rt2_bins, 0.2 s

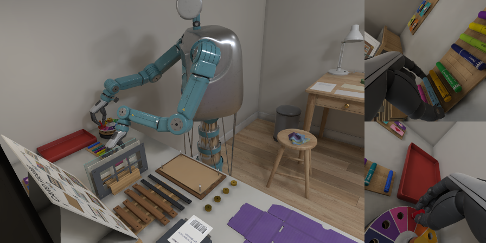R 615 -26 908, 1 -1 -100, 96 28 1, 3, tips 13 35 124, 24 54 125, 6 52 125. L 492 249 839, -11 12 -99, -74 -67 0, 44, tips 15 -6 124, 15 -86 126, 6 -44 68. Base. Camera 235 1212 1496, -6 -89 -46, -99 11 -8

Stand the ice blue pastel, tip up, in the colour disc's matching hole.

0 128 128 129 128 128 128 255 129 123 130 129 129 129 128 132 130 128 128 141 128 128 128 178 128 128 128 128 128 128 128 128 127 128 128 128
